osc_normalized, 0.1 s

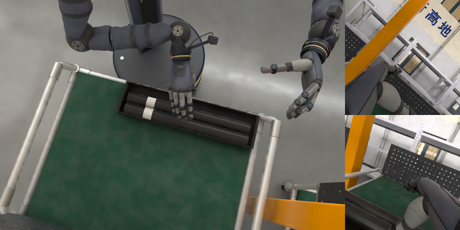R 494 -119 933, 60 -8 -80, 63 -57 53, 96, tips 15 -12 123, 21 104 125, 4 106 126, -13 107 122, -28 102 103. L 623 18 1209, -13 -99 2, -95 12 -27, 96, tips 15 12 123, 21 -106 124, 4 -106 125, -13 -107 122, -28 -104 102. Camera 699 -303 1865, -21 12 -97, 49 87 0

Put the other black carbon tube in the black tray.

[-0.001, -0.001, 0.081, 0.000, 0.000, 0.000, -1.00, 0.000, 0.000, 0.000, 0.000, 0.000, 0.000, 0.000, 0.000, 0.000, 0.000, 0.000, 0.000, 0.000, 0.000, 0.000, 0.000, 0.000, 0.000, 0.000, 0.000, 0.000, -1.00, 0.000, 0.000, 0.000, 0.000, 0.000, 0.000, 0.000, 0.000, 0.000, 0.000, 0.000, 0.000, 0.000, 0.000, 0.000]
